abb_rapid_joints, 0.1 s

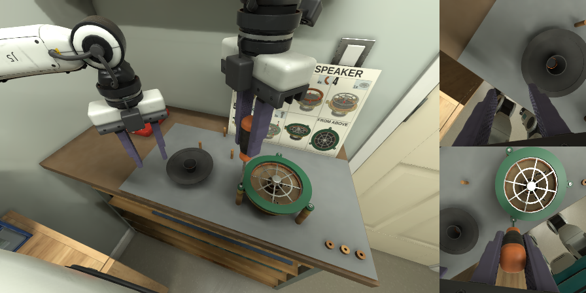R joints 147 -2 -125 87 -27 73 104, 388 30 251, 0 0 -100, -71 -70 0, 29. L joints 115 62 -104 120 -76 92 -82, 380 266 149, 0 0 -100, 66 -75 0, 51. Torso joints 385. Base. Head 15 45. Camera 148 21 477, 68 18 -71, 26 -97 0
T_ROB_R: MoveAbsJ [146.5,-1.8,-125.1,87.0,-27.1,72.9,104.2], vmax, fine, tool0;
T_ROB_R: g_MoveTo 29.0;
T_ROB_L: MoveAbsJ [115.1,62.1,-103.7,119.9,-75.7,91.6,-82.0], vmax, fine, tool0;
T_ROB_L: g_MoveTo 50.5;
Set_torso [385.0];
Set_base [0.0,0.0,0.0];
Set_head [15.1,45.0];

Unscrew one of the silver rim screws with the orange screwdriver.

T_ROB_R: MoveAbsJ [146.4,-2.0,-125.3,87.0,-27.1,72.5,120.7], vmax, fine, tool0;
T_ROB_R: g_MoveTo 19.1;
